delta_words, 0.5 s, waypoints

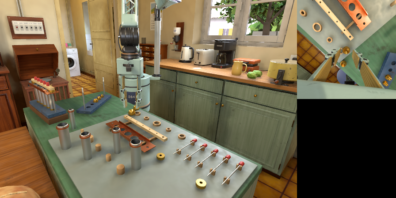R -92 347 890, -1 100 1, -99 -1 16, 53. Base. Camera 426, 0 34 94, 100 0 0

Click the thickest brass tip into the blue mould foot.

R down 28 tipaway 0 close 1 B500500500
